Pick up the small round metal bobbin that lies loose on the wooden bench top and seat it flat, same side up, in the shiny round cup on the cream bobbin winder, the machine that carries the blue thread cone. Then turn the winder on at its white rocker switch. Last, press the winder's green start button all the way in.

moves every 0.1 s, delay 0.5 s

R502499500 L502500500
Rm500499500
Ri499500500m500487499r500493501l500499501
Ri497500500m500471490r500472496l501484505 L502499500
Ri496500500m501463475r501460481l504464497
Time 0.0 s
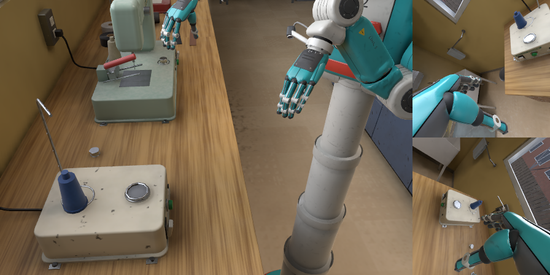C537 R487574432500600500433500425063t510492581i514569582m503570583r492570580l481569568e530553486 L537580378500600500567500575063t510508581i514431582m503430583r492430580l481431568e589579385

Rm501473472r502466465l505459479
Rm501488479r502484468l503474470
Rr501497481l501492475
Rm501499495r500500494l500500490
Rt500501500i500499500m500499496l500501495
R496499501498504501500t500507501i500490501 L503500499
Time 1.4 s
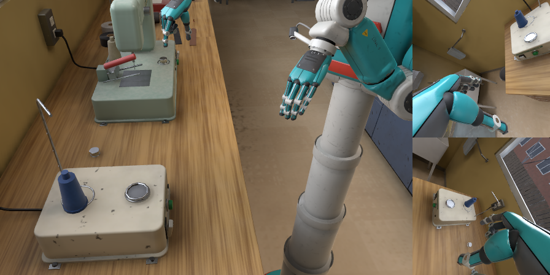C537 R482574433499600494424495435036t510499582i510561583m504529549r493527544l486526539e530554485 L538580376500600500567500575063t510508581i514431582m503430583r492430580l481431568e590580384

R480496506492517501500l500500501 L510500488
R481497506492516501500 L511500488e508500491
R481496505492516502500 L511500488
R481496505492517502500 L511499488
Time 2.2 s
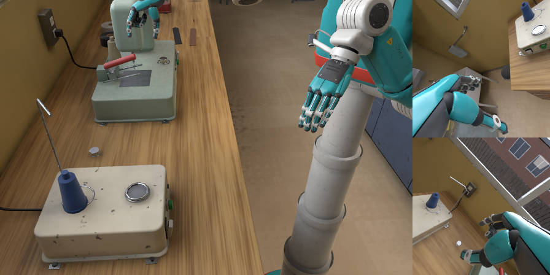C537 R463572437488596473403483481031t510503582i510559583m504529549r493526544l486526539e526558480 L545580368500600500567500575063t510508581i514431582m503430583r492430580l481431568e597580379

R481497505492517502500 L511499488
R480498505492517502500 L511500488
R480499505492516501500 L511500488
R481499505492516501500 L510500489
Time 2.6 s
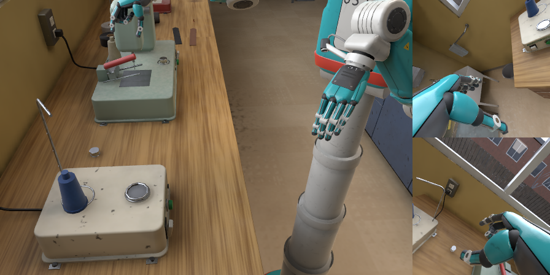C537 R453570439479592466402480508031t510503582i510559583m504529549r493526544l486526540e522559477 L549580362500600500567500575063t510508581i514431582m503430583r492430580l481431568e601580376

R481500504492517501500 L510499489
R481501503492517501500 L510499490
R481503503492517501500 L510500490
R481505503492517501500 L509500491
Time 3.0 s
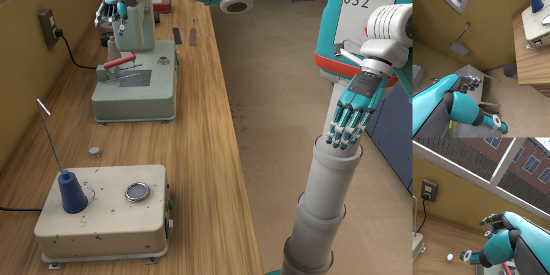C537 R443570441468587462408481534031t510503582i510559583m504529549r493526544l486526540e518559472 L553580357500600500567500575063t510508581i514431582m503430583r492430580l481431568e606579372

R481507502492516502500 L508500492
R484509501494512501500 L507500493
R487510500497507501500 L507500494
R492507500 L506499495
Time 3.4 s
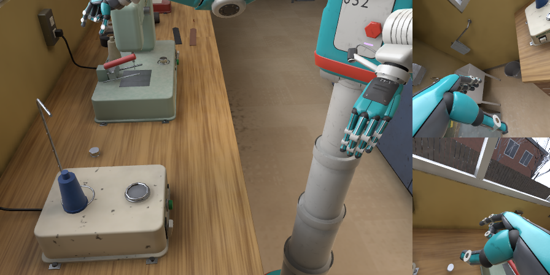C537 R434570443458582461419486557031t510503582i510559583m504529549r493526544l486526540e512559464 L556580352500600500567500575063t510508581i514431582m503430583r492430580l481431568e609579370

R498502500500501500500
hold
hold
hold
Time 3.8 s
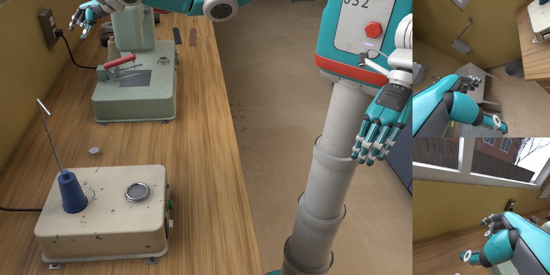C537 R425573443448577462434492575031t510503582i510559583m504529549r493526544l486526540e507557455 L559580348500600500567500574063t510508581i514431582m503430583r492430580l481431568e612578369

hold
R504498500 L503500500
R505498500
hold
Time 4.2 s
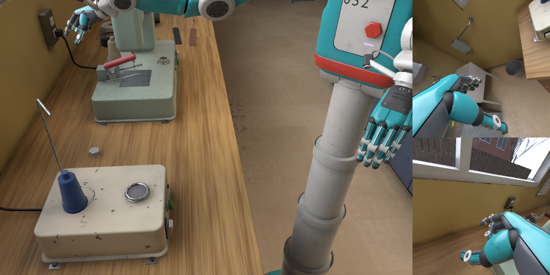C537 R422575443447577463436493577031t510503582i510559583m504529549r493526544l486526540e505556452 L560580347500600500567500575063t510508581i514431582m503430583r492430580l481431568e613578369

hold
hold
hold
R503501501 L502502500
R503505501e499506499 L502506500e499506499
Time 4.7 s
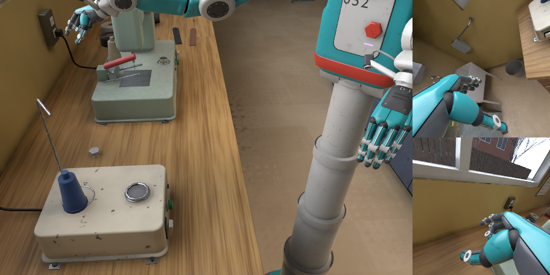C537 R422575443447577463436493577031t510503582i510559583m504529549r493526544l486526540e506556452 L560580347500600500567500575063t510508581i514431582m503430583r492430580l481431568e613578369

R503509500e499512497 L503510501e498512499
R502513500e499516496 L502514501e497516499
R502517500e499519496 L502518500e498519499
R503521500e500523496 L502521500e498521500
R503524500e500524495 L502524500e500522502
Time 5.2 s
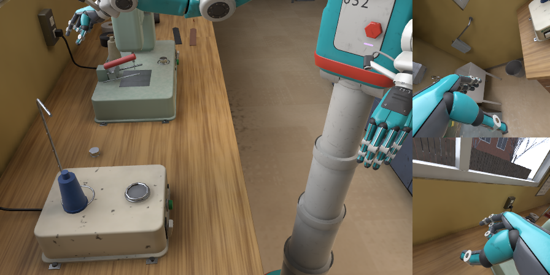C537 R422576443447577463437493577031t510503582i510559583m504529549r493526544l486526540e506556452 L560581347500600500567500575063t510508581i514431582m503430583r492430580l481431568e614578369

R502525501e500523495 L502527500e502522503
R502523500e499522496 L502524500e500522501
R503521500e499522496 L502522500e498522500
R503520500e500522497 L501521500e498521499
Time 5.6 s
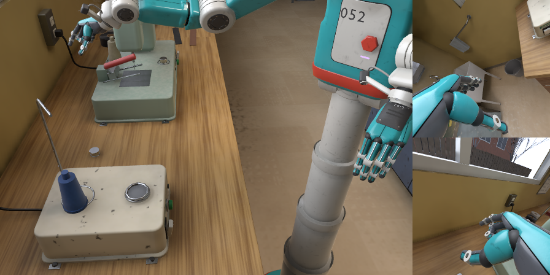C537 R422583443447577463436493577031t510503582i510559583m504529549r493526544l486526540e506563452 L561588347500600500567500575063t510508581i514431582m503430583r492430580l481431568e614584369

R502519500e499521497 L501520501e498521498
R502519500e499521497 L502520501e498521499
R502520500e499521497 L502521500e498521500
R503519501e499521497 L502520500e498521499
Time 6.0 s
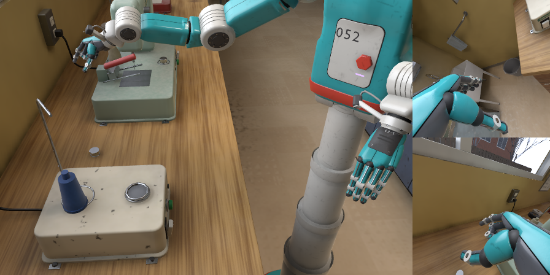C537 R423594443447577463436493577031t510503582i510559583m504529549r493526544l486526540e506573450 L561599347500600500567500575063t510508581i514431582m503430583r492430580l481431568e614594370

R503520501e499521497 L502521500e498521499
R502520500e499521497 L502521500e498521499
R502521500e499521497 L502521500e498522500
R502520500e499521497 L501520500e498521499
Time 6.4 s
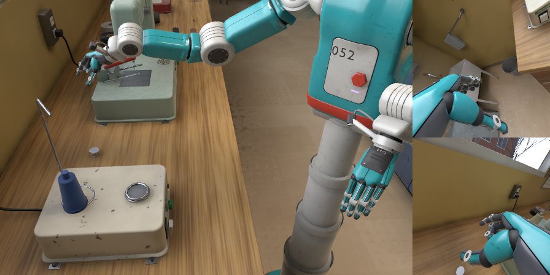C537 R422603443447577463436493577031t510503582i510559583m504529549r493526544l486526540e506583450 L560608347500600500567500575063t510508581i514431582m503430583r492430580l481431568e614603370

R502518500e499521498 L501520500e498521499
R502519500e499521498 L502521500e498521499
R502519500e499522498 L502520501e498521499
R503520500e499522497 L502520501e498521499
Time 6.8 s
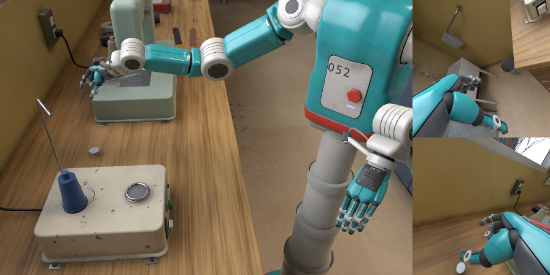C537 R423612443447577463436493577031t510503582i510559583m504529549r493526544l486526540e506593449 L561617347500600500567500575063t510508581i514431582m503430583r492430580l481431568e614613370

R503521500e500522497 L502521500e498521499
R502521501e499522497 L502522500e498521499
R502519501e499522497 L501521500e497522499
R502520500e499522497 L501521500e497522499
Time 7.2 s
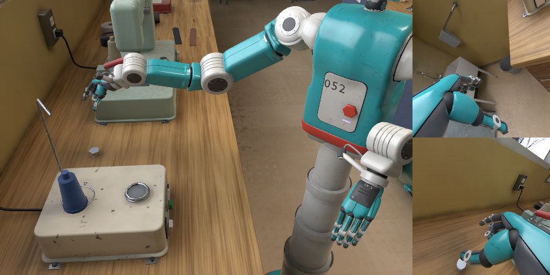C537 R422621443447577463436493577031t510503582i510559583m504529549r493526544l486526540e506602448 L561626347500600500567500575063t510508581i514431582m503430583r492430580l481431568e614622370

R502521500e499522497 L502521500e498522499
R502520500e499522497 L502521500e498522499
R502519500e499522497 L502521500e498522499
R502520500e499522496 L501520500e498522499
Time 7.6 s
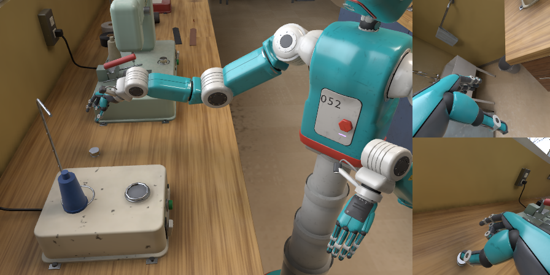C537 R423630443447577463436493577031t510503582i510559583m504529549r493526544l486526540e506612448 L561635347500600500567500575063t510508581i514431582m503430583r492430580l481431568e614631370

R502520500e499522496 L501520501e498521499
R502518500e499521496 L501519500e496521499
R502514501e498521497 L502515500e493521497
R502509501e498516497 L501511500e493517498
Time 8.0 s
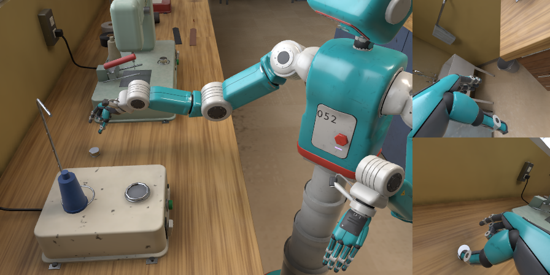C537 R423639443447577463436493577031t510503582i510559583m504529549r493526544l486526540e506622447 L561644347500600500567500575063t510508581i514431582m503430583r492430580l481431568e614641370

R502505500e499509496 L501506500e495510500
Le497503502
L502501500
hold
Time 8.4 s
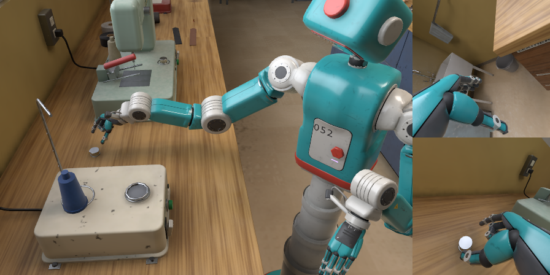C537 R423648443447577463436493577031t510503582i510559583m504529549r493526544l486526540e506632446 L560653347500600500567500575063t510508581i514431582m503430583r492430580l481431568e613650370

hold
R501501500t500502500 L501500500
R498506500t500506500i500496500
R495512500
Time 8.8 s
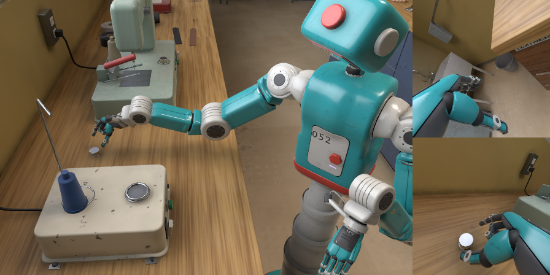C537 R423650443447576463436493577031t510503582i510559583m504529549r493526544l486526540e506636445 L560655347500600500567500575063t510508581i514431582m503430583r492430580l481431568e611655370

R494516498i500496500
R494517497t500505500i500496500
R496514498i500496500
R498509498t500504500i500495500
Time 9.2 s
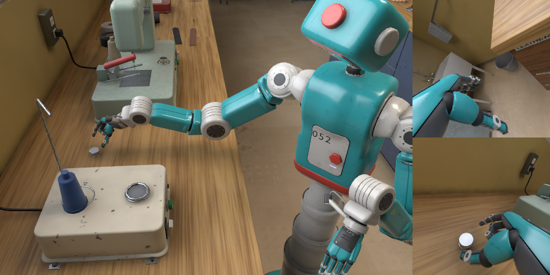C537 R422651443447576463436493577031t510504582i510559583m504529549r493526544l486526540e506636445 L560655347500600500567500575063t510508581i514431582m503430583r492430580l481431568e611655370

R501504499t500504500i500495500
R502501500t500504500i500495500
Rt500504500i500494500
Rt500501500i500498500
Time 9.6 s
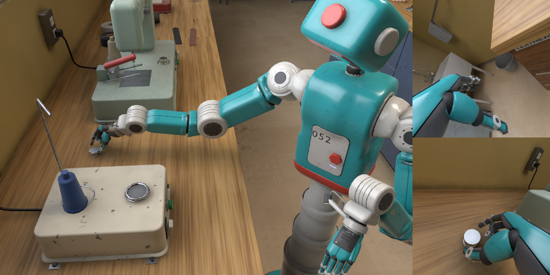C537 R419658442447577463436493577022t510510582i510554583m504529549r493526544l486526540e504633443 L560655347500600500567500575063t510508581i514431582m503430583r492430580l481431568e611655370

Rt500507499i501491498m500500499r500500499l500500499
Rt501514496i502485495m500500498r500500498l500500498
Rt501518495i502482494
Rm500500498r500500498l501500498
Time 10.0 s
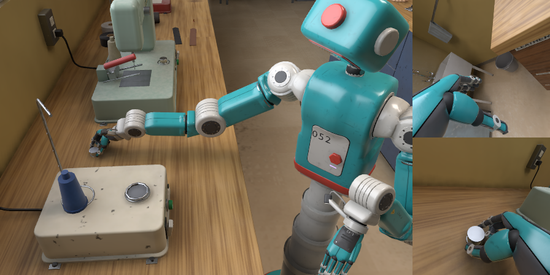C537 R418660442447576463436493577016t510513582i510549583m504529549r493526544l486526540e502632442 L560655347500600500567500575063t510508581i514431582m503430583r492430580l481431568e611655370

R503499500t502519494m500500498r500500498
Ri502483495m500500498l501500498
R503498500m500500498r500500498
R507491500
R514483498
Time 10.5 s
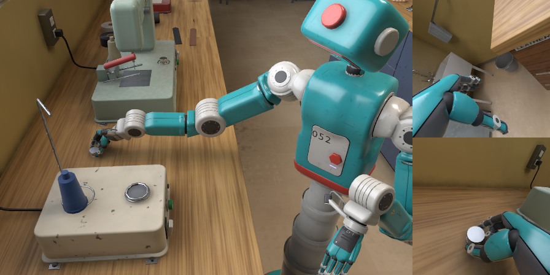C537 R418660442447577463436493577014t510514582i511546583m504529548r493526542l486526538e502631442 L560655347500600500567500575063t510508581i514431582m503430583r492430580l481431568e611655370

R521475493500498501500t500517495i503481494m500500498r500500498l500500499
R527470487500496501500
R530469480500493500500
R530470473500492500500m500500498r500501499l500501499
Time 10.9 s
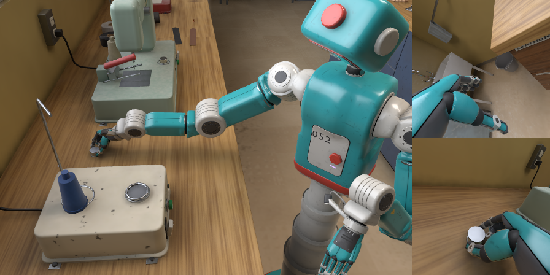C537 R418660442447577463436493577013t511515582i509547583m504529546r494526540l486526536e502632442 L560655347500600500567500575063t510508581i514431582m503430583r492430580l481431568e611655370

R529472468500491500500
R528474465499491500500
R528478462499491500500
R527480460500492500500
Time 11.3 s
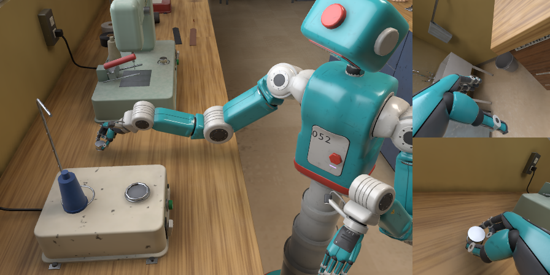C537 R426651439448576462434492575013t510515582i509547583m504529544r494526538l486526535e508640444 L560655347500600500567500575063t510508581i514431582m503430583r492430580l481431568e611655370

R526483459500492500500
R525485457500491500500e500498483
R524488456500491500500
R523492456500491500500
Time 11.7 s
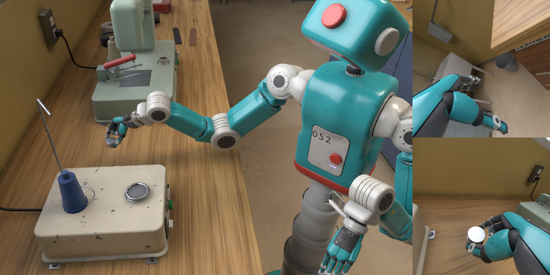C537 R438639426453576456426493567013t510515582i509547583m504529542r494527537l486527534e512643441 L560655347500600500567500575063t510508581i514431582m503430583r492430580l481431568e611655370

R522496457499492501500
R521500459499492500500
R517505466500495500500
R512510476500498500500
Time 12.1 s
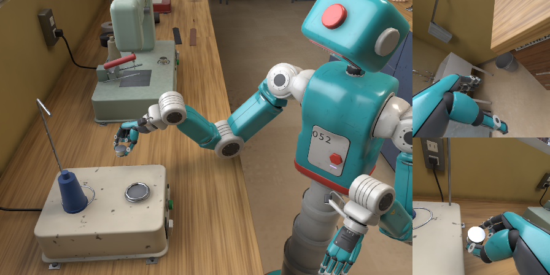C537 R449632408459576450418493557013t509515582i509547583m504529542r494527537l486527534e512644434 L560655347500600500567500575063t510508581i514431582m503430583r492430580l481431568e611655370

R507509487
R503507496
hold
hold
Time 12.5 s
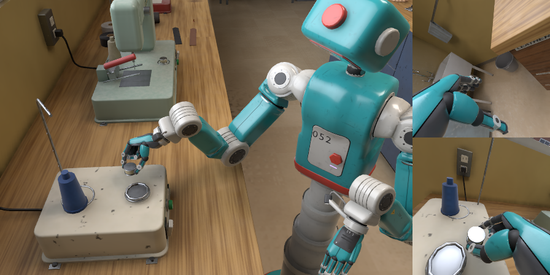C537 R458630389465576445412493547013t509515582i509547583m504529542r494527537l486527534e515643425 L560655347500600500567500575063t510508581i514431582m503430583r492430580l481431568e611655370

hold
hold
hold
R499500501
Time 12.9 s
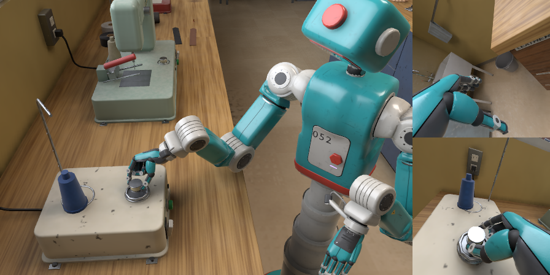C537 R461634382466576445411493545013t509515582i509547583m504529542r494527537l486527534e517644422 L561655347500600500567500575063t510508581i514431582m503430583r492430580l481431568e611655370

hold
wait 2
R501500501
R502502501
R502504501
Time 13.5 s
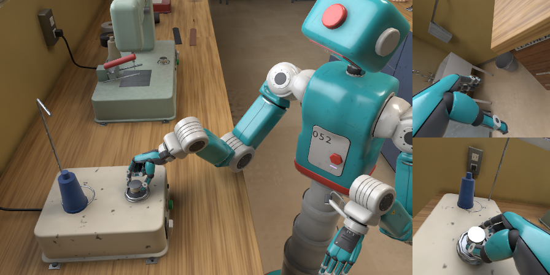C537 R460634382466576445411493545013t509515582i509547583m504529542r494527537l486527534e517644422 L560655347500600500567500575063t510508581i514431582m503430583r492430580l481431568e611655370

R501505501
R501504501
R501504501
R501504501
R501499501
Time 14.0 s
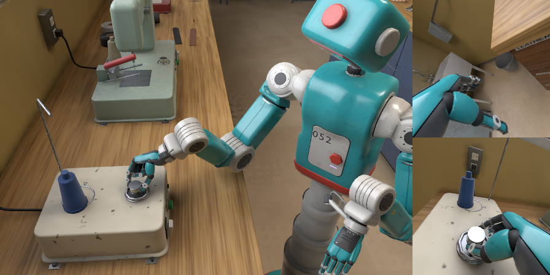C537 R461635382466576445411493545013t509515582i509547583m504529542r494527537l486527534e518645422 L560655347500600500567500575063t510508581i514431582m503430583r492430580l481431568e611655370

hold
Rt499518495m500501500r500501499
hold
hold
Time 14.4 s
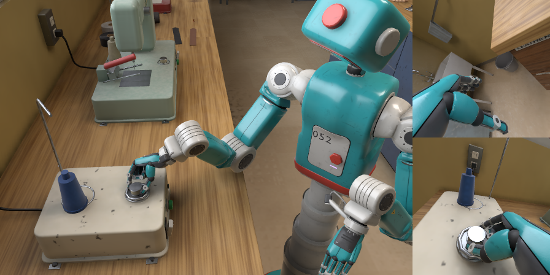C537 R461637382466576445411493545013t510515582i509547583m504529542r494527537l486527534e518646423 L561655347500600500567500575063t510508581i514431582m503430583r492430580l481431568e611655370

hold
R501499501t500515496i503485496
Rt500506499i501494499
R501498501t500499500i500501500
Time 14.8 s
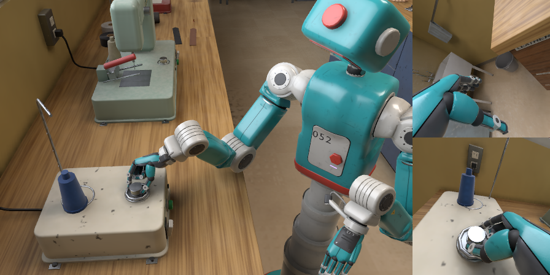C537 R460637382466576445411493545013t510515582i509547583m504529542r494528537l486527534e518646423 L560655347500600500567500575063t510508581i514431582m503430583r492430580l481431568e611655370

Rt500497500i499503500
R501498500t500495500i499505500
R501497500t500491500i500509500m500499503r500499503l500500501
R503491501t500493500i500506500m500499505l500499503
R508487501t500506500i501495500m500499507r500499506l500499505
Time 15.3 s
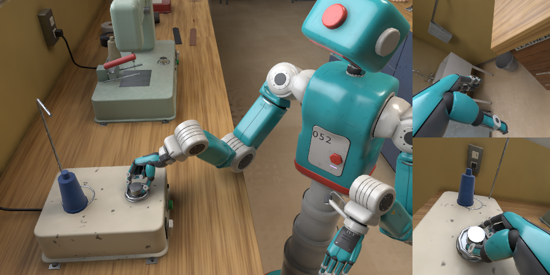C537 R461637382466576445411493545015t509514582i510547583m504530542r494528537l486527534e518645423 L560655347500600500567500575063t510508581i514431582m503430583r492430580l481431568e611655370

R519489497499504501500t501506500i501497500e500498497
R529495493498509502500i501497500e506502496
R533502490497514502500t500506500i500493500e514506491
R533507488497516502500t500505500i500494500
